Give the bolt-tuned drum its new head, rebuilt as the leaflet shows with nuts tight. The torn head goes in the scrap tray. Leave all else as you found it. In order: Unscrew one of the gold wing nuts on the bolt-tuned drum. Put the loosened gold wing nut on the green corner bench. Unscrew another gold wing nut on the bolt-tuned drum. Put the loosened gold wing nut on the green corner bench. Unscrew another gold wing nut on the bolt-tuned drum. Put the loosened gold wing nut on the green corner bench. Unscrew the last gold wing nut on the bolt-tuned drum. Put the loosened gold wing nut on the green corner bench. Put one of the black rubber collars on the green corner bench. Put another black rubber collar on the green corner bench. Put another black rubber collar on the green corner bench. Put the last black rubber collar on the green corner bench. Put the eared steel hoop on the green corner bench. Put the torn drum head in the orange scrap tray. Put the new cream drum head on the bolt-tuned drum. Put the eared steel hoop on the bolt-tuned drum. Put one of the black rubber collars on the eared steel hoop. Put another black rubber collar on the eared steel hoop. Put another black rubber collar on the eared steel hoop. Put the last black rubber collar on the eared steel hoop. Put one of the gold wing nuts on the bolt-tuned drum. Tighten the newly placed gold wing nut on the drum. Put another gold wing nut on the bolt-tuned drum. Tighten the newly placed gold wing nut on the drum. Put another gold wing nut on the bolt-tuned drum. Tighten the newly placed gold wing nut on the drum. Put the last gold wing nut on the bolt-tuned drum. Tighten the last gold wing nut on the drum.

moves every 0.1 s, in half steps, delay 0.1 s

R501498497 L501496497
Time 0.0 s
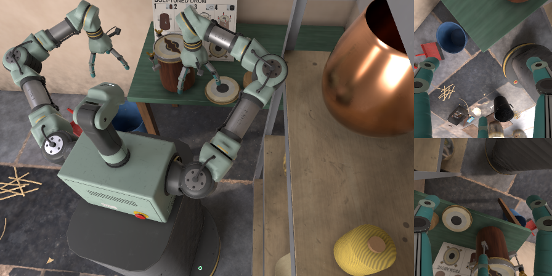C558 R483693435500600500403500526142t500418647i571541647m429541647e540652396 L388712477500600500597500474142t500582647i571459647m429459647e335668433

R501492497 L501492497
R501480497e499484503 L501478497e506482504
R501460497e499466503 L501460497e506464504
R500444496e498448501 L501442497e505446502
R500438496e497444499 L501436497e505444502
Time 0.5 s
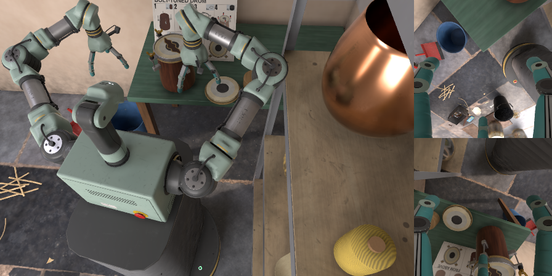C558 R483689435500600500403500526142t500418647i571541647m429541647e540647396 L388708477500600500597500474142t500582647i571459647m429459647e335662433

R500442496e498448501 L500442496e506448504
R501444497e499448503 L501442497e506448504
R501450497e501452504 L501450497e504450505
R501462497e501462504 L501460497e504460505
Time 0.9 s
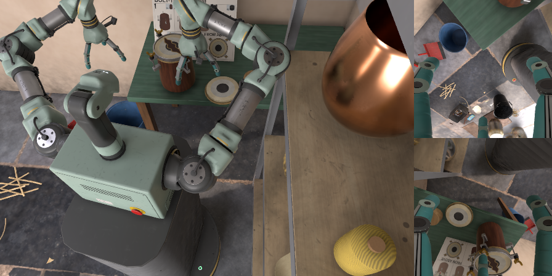C558 R483679435500600500403500526142t500418647i571541647m429541647e539637396 L388698477500600500597500474142t500582647i571459647m429459647e335653433

Le504478505
hold
hold
hold
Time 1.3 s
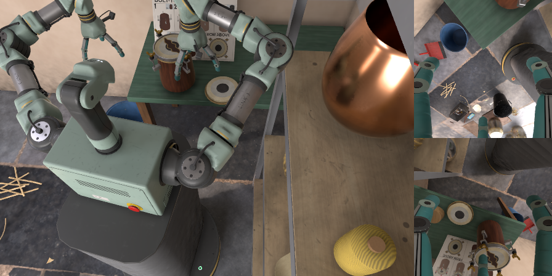C558 R483676435500600500403500526142t500418647i571541647m429541647e540635397 L388695477500600500597500474142t500582647i571459647m429459647e335650433

hold
hold
hold
R501496497
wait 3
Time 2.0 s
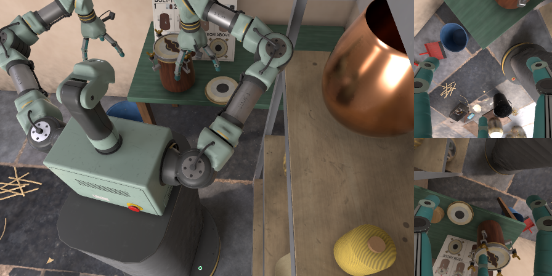C558 R483676435500600500403500526142t500418647i571541647m429541647e540634396 L388694477500600500597500474142t500582647i571459647m429459647e335650433

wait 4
R483508495497498497500t500506500i495497500m505497500 L501494497t500494500i495503500m505503500
R463520492491494493500t500512500i490494500m510494500 L502492499t500488500i489506500m511506500
R436540489483490489500t500511500i490494500m510494500 Lt500488500i490506500m510506500
R420556487477488485500t500509499i491495499m509495499 L500492500t500491500i491505500m509505500
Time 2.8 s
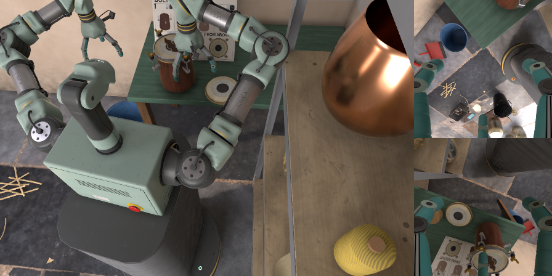C558 R478679434504600495403505523126t500429647i562535647m438535647e535635400 L388694477500600500597500474126t500571647i562464647m438464647e335649433

R413578483472484483500t500506500i491495500m509495500 L498492501t500494500i491506500m509506500
R416596480470482481500t500505500i490495500m510495500 L500490500500502500500t500495500i490506500m510506500
R432610478470482481500t500506500i490494500m510494500 L500492500t500495500i490505500m510505500
R449620476472484481500t500507500i490494500m510494500 L502490499t500493500i490505500m510505500
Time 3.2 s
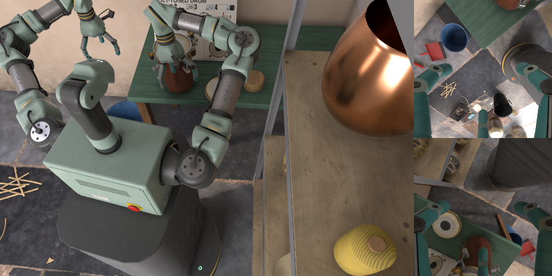C558 R464695431516596479402519511105t500436647i551529647m449529647e517641411 L387693478500600500596500473105t500564647i551471647m449471647e335649433

R469626475475484484500t500508500i490494500m510494500 L502492499t500493500i490506500m510506500
R482630475476486486500t500508500i490494500m510494500 L501490502t500492500i490506500m510506500
R499632473478488487500t500508500i490494500m510494500 L499492503t500492500i490506496m510506496
R509632473479488489500t500508500i490494500m510494500 L500492504t500491499i490506491m510506491
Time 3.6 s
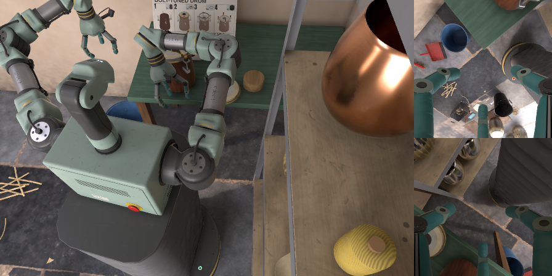C558 R460717426528590466404529499080t500446647i539523647m461523647e507654418 L387692479500600500596500473080t500554647i539477646m461477646e336648433

R520630473481490490500t500509500i489494500m511494500 L500492504500502500500t500491499i489506487m511506487
R528628473484490491500t500511500i489494500m511494500 L500492504t500490497i491505490m509505490
R536628472486492492500t500512500i489494500m511494500e498592501 L498492505t500488492i497502494m504502494
R540626470489492493500t500512500i495497500m505497500e505592496 L498494507503502501500t500488490i498502498m502502498
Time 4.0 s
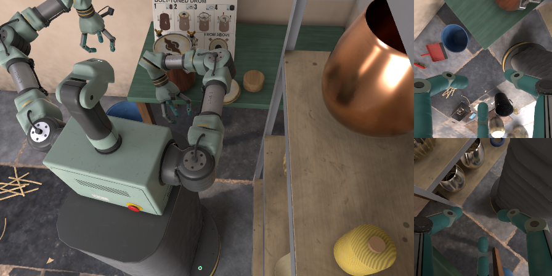C558 R464740422536583458407535490053t500459647i527516647m473516647e505670419 L387691480500600499596500472054t500541643i527484634m473484634e336647433

R546624468490494495500t500512500i496497500m504497500e510590492 L498494507t500488492i499501499m501501499
R548622468490494495500t500509500i499499500m501499500e510586488 L498496507t500488497i489506494m511506494
R551618466490494497500t500507498i489493496m511493496e517586481 L498494507t500501500i499500500m501500500
R553618465492494496500t500503500i499500500m501500500e513584478 L498494507500502500500t500501497
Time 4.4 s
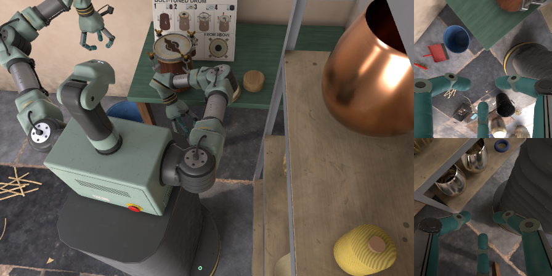C558 R472762417540579454408537484037t500471646i522512646m478512646e507685417 L386691482500600500596500472036t500529636i521488630m479488630e337647433

R556618462495496498500t500507498i492496497m508496497 L498496507t500502496
R558618461495496498500t500515495i485492492m515492492 L498496507t500497497i495503497m505503497
R560614461496498500500t500501501i504502501m497502501 L498496507t500501500i501500500m499500500
R559614459496498500500t500496502 L498496507t500499500
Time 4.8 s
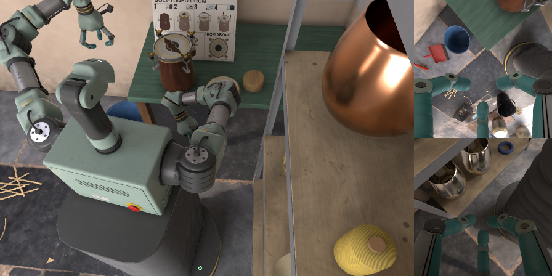C558 R482783410542577452409537480013t500482643i511506642m489506642e511700412 L385691484500600500596500471038t500530633i522487631m478487631e338646434

R561612458 L498496505
R560612454498498501500i505503502m494503502 L498498505500502500500
R561610452 L498498505
R560610448499498503500 L498498505
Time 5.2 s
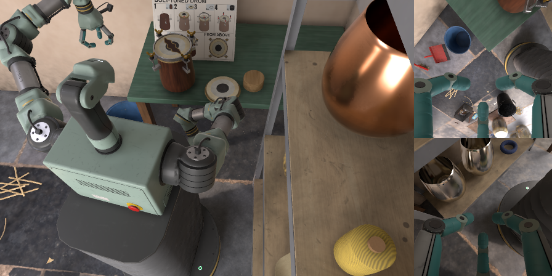C558 R493803403542576450409537479035t500474646i522513647m478513647e514713405 L385691485500600500595500470043t500530633i526485632m474486632e338646434

R559608446 L500498504
R558608444501500504500 L500498504
R557606441501502504500 L500498504
R556606437502502506500 L499498503500502500500
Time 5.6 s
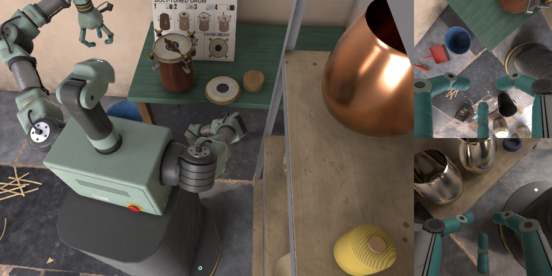C558 R503823394541576450409535479036t500474646i522513647m478513647e516725396 L384691487500600500595500470043t500530633i526485632m474485632e339646435

R554604431504502505500 L499498503
R550604428505502507500 L499500503
R546600423507504508500 L499500503
R542598418508506510500 L499500503
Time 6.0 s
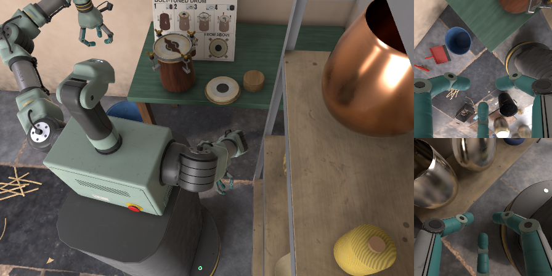C558 R512842382537578450407532481036t500474646i522513647m478513647e517736384 L384691488500600500595500469043t500530633i526485632m474485632e339646435

R535594410508506510500 L501500502
R531592405510506509500 L500500500
R520588399510506511500 L502500499
R514582395513508512500 L500500500
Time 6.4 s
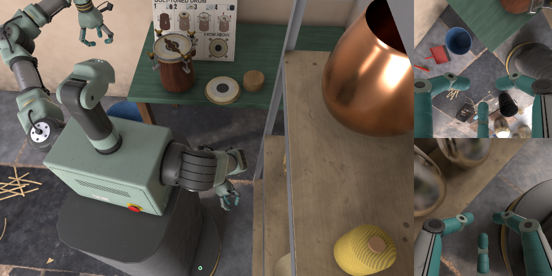C558 R517858366531582453405528486036t500474646i522513647m478513647e516746369 L384692488500600500595500469043t500530633i526485632m474485632e340647435

R505576387514508514500 L500502500500502500500
R498568386514510514500
R488556392514508514500 L501502497
R483544402511508513500
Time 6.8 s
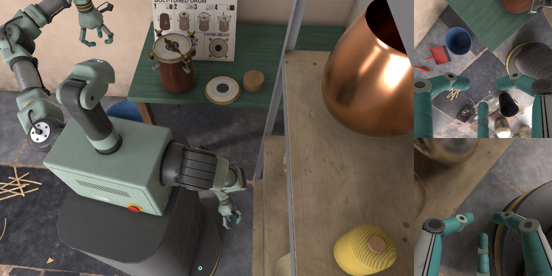C558 R517871346521588457402520493036t500474646i522513647m478513647e516752354 L384693489500600500595500468043t500530633i526485632m474485632e340647435

R482530421510506509500 L500502500
R483520442507506508500
R490510467
hold
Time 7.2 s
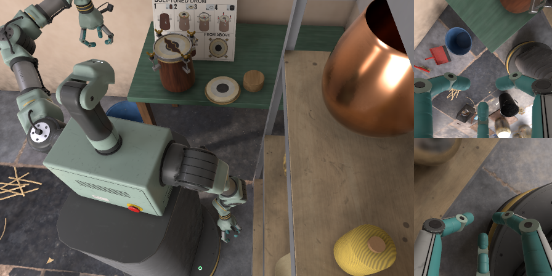C558 R514876335515591461401515497036t500474646i522513647m478513647e516754346 L383693489500600500595500468043t500530633i526485632m474485632e340647435

L501498497
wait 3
R499496498
L500494496
R501496497
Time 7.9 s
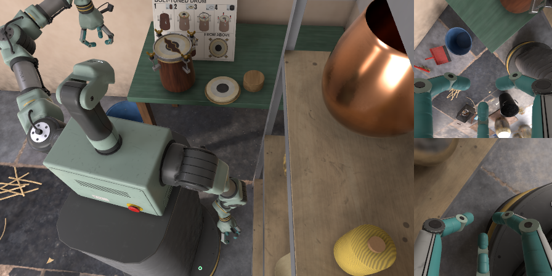C558 R514876335515591461401515497036t500474646i522513647m478513647e516754346 L384693489500600500595500468043t500530633i526485632m474485632e340647435

L502494495
hold
hold
hold
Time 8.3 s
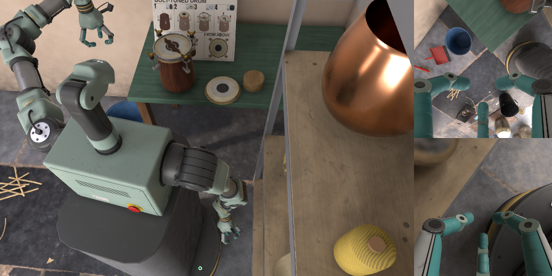C558 R514876335515591461401515497036t500474646i522513647m478513647e516754346 L384693489500600500595500468043t500530633i526485632m474485632e340647435

hold
Le504492499
Le505478496
Le505466492
Le507462491
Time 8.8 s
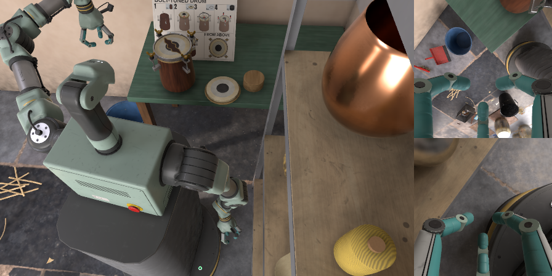C558 R514876335515591461401515497036t500474646i522513647m478513647e516754346 L384693489500600500595500468043t500530633i526485632m474485632e340644434

Le509462490
Le512462491
Le512466493
hold
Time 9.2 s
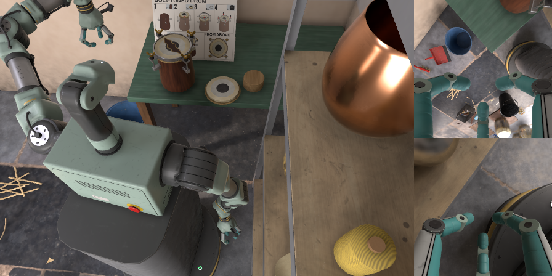C558 R514876334515591461401515497036t500474646i522513647m478513647e517754346 L384693489500600500595500468043t500530633i526485632m474485632e341637433

hold
hold
hold
B504502493
B512505478
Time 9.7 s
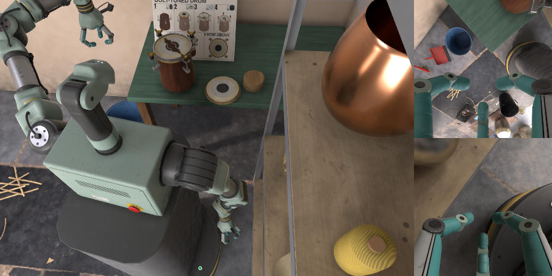C558 R514876334515591461401515498036t500474646i522513647m478513647e517754346 L384693489500600500595500468043t500530633i526485632m474485632e342636433

L500498500 B523509460
B532512444
B538514434
B541514429
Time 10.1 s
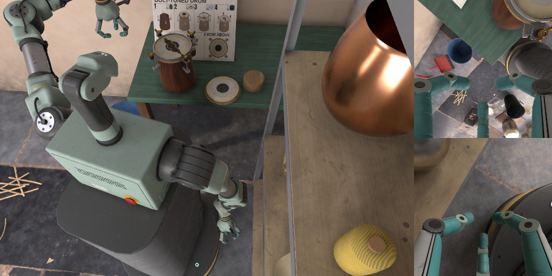C558 R512876335509591459402515512036t500474646i522513647m478513647e516754346 L405693507500600500589500455043t500530633i526485632m474485632e356637457

L500496496 B540514432
L500492489503500501500 B534512440
L500492489 B526510453
B516506470
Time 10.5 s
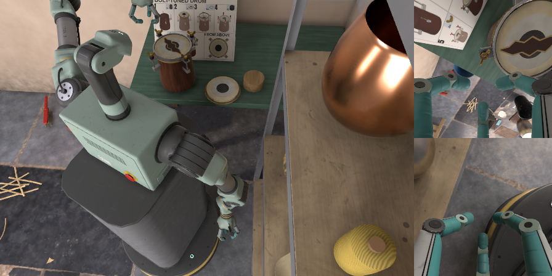C558 R511876337502591458405515528036t500474646i522513647m478513647e517754346 L434693524499600500581500441043t500530633i526485632m474485632e376636483

hold
hold
hold
hold
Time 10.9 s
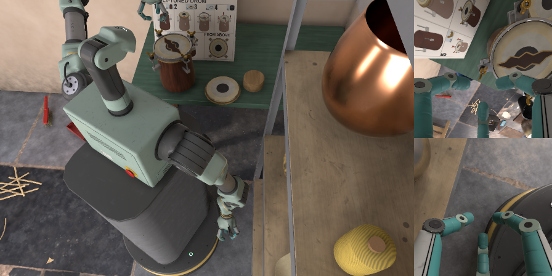C558 R511876336502591458406515530036t500474646i522513647m478513647e517754346 L438692524500600501579501439043t500530633i526485632m474485632e379636485

hold
hold
hold
hold
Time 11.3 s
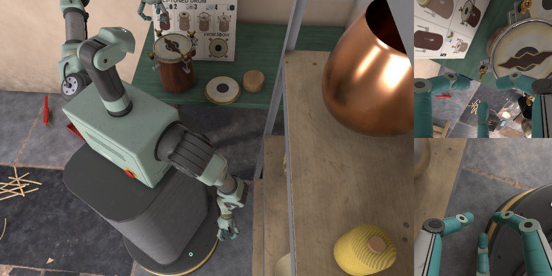C558 R511876337501591458406515530036t500474646i522513647m478513647e517754346 L438693525499600500579501439043t500530633i526485632m474485632e380636486

hold
hold
hold
L499510498500534500500
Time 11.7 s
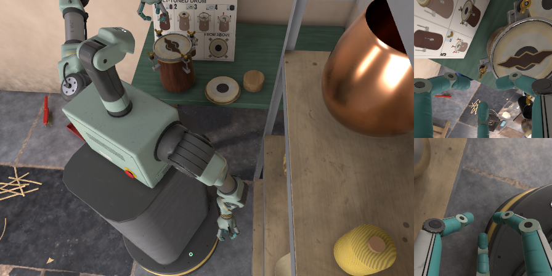C558 R511876337501591458406515530036t500474646i522513647m478513647e517754346 L438693525500600500579501439043t500530633i526485632m474485632e379636486

L499522496500570500500
L497532497500596500500
L497532497500602500500
L497532497500602500500
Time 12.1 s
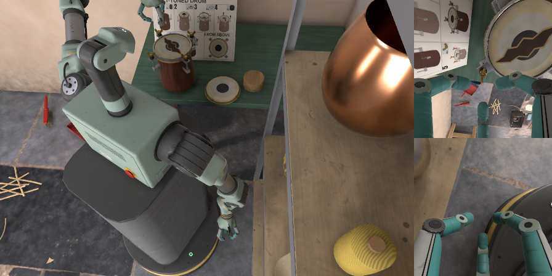C558 R511876337501591458406515530036t500474646i522513647m478513647e517754346 L438698525500600500543500410043t500530633i526485632m474485632e378638486

L497532497500600500500
L499530498500580500500
L499528498500556500500
L499518498500530500500
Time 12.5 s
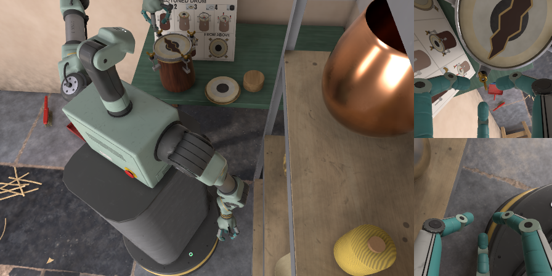C558 R511876337501591458406515530036t500474646i522513647m478513647e517754346 L437704525500600500493500400043t500530633i526485632m474485632e378640487

L499508496
hold
hold
hold
L501510497499502498500t500495500i496502500m504502500
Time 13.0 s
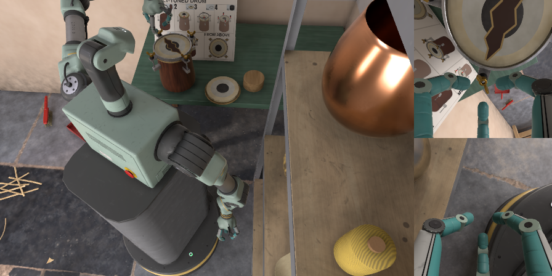C558 R511876337501591458406515530036t500474646i522513647m478513647e517754346 L437705525500600500487500401043t500530633i526485632m474485632e378641487

L501526497t500487500i490506500m510506500
L499536496i490506500m510506500
L499534498t500490500i489506500m511506500
L500520500t500502499i498501499m502501499
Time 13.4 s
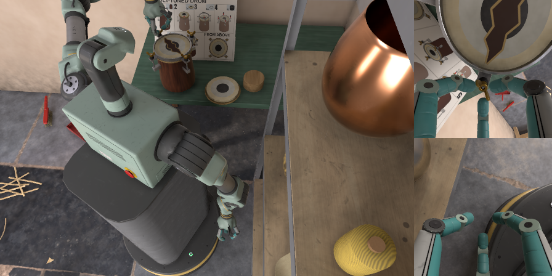C558 R511876337501591458406515530036t500474646i522513647m478513647e517754346 L437710525501600500486500401020t500517633i516491633m484491633e377644488

L501508502t500499497i494503496m506503496
Lt500493495i489506492m511506492
L500498500500492500500t500489494i486508491m514508491
L499496498500454500500i490506494m510506494
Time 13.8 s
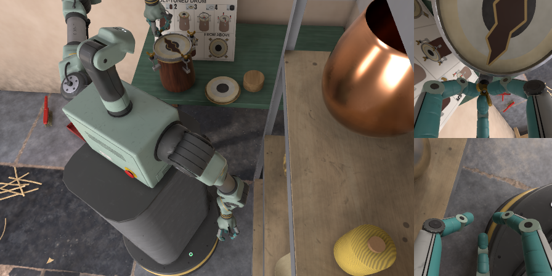C558 R511876337501591458406515530036t500474646i522513647m478513647e517754346 L437712526501600500487500401010t500515631i510494629m490494629e378645488

L497498499500408500500t500491495
L497498497500374500500i490506493m509507493
L497498497500364500500t500494497i493502496m504506496
L497498497501360502500i491501495m504509495
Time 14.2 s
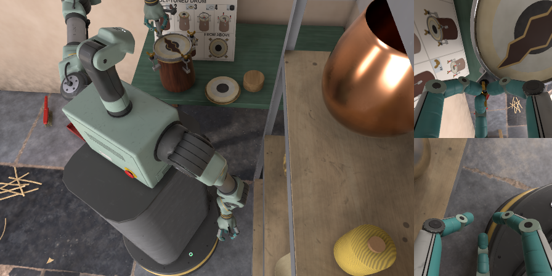C558 R511876337501591458406515530036t500474646i522513647m478513647e517754346 L437711526501600500547499412010t500515631i511497630m495489629e377646488

L496498495501360502500t500492496i490501494m502513495
L495500493501358502500t500491495i489501494m502516494
L497500492500358500500
L497500491500360500500i491502494m502515493
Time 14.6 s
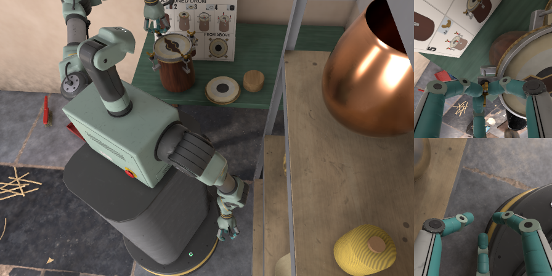C558 R511876337501591458406515530036t500474646i522513647m478513647e517754346 L437711526500600500597500477009t500515631i509496630m495489629e376648489

L498500490500360500500m501515494
L500500489501360502500
L503500490501360502500t500492495i492501495m500516494
L503500490500360500500
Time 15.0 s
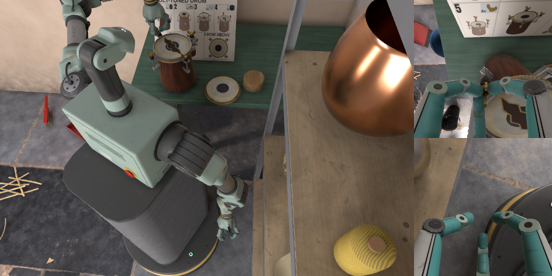C558 R511876337502591458406515530036t500474646i522513647m478513647e517754346 L436711525500600501582500557009t500516631i509496629m494490630e375650489

L505500492500362500500i493500496
L506500493500360500500
L509500495498360501500
L508500497500360500500
